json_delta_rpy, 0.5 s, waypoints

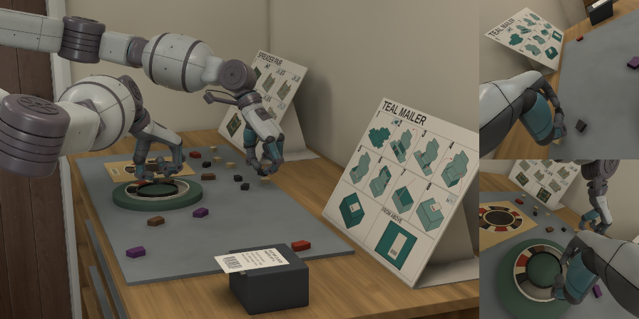R 622 83 955, -6 10 -99, 89 46 -1, 14, tips 24 34 133, 26 82 136, 9 54 92. L 882 128 945, -1 1 -100, -59 81 1, 7, tips 24 -37 133, 27 -74 136, 9 -54 83. Base. Camera 610 -1756 1506, 11 96 -27, 99 -12 -2

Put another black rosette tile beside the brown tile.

{"right": {"position": {"x": -13.6, "y": -79.6, "z": -0.6}, "rotation": {"roll": -2.7, "pitch": -1.7, "yaw": -35.0}, "thumb": {"thumb_x": 0.1, "thumb_y": -0.4, "thumb_z": 0.0}, "index": {"index_x": 0.0, "index_y": -0.6, "index_z": -0.1}, "middle": {"middle_x": 0.0, "middle_y": 0.0, "middle_z": -0.2}}, "left": {"position": {"x": -87.9, "y": 13.4, "z": 14.0}, "rotation": {"roll": 1.8, "pitch": 1.9, "yaw": -32.4}, "grip": 0.00, "thumb": {"thumb_x": 0.2, "thumb_y": -3.7, "thumb_z": -1.4}, "index": {"index_x": 0.6, "index_y": 3.7, "index_z": -1.6}, "middle": {"middle_x": 0.0, "middle_y": -0.5, "middle_z": -1.7}}}
